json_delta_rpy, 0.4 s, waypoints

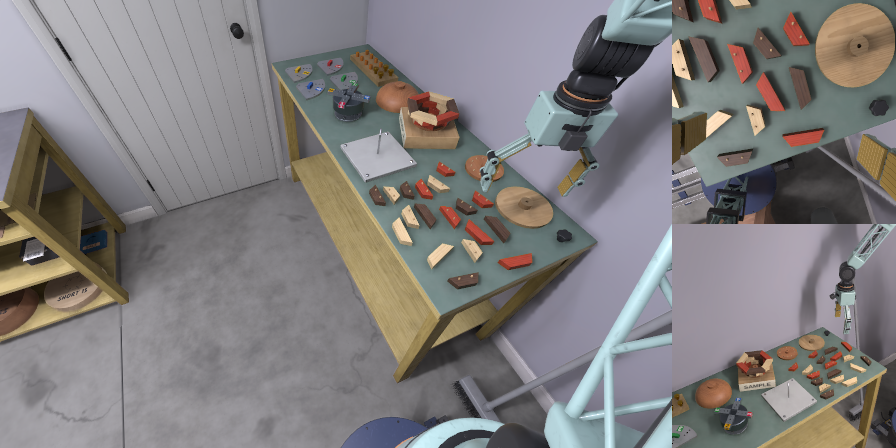R 655 -198 223, -1 -1 -100, 0 -100 1, 176. Base. Camera 56 217 795, 62 6 -79, 9 -100 0

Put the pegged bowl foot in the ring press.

{"arm": {"position": {"x": -0.9, "y": -0.6, "z": 0.1}, "rotation": {"roll": 0.6, "pitch": -0.4, "yaw": 0.0}}, "base": {"forward": 7.2, "left": -11.6, "turn_left": 6.1}}
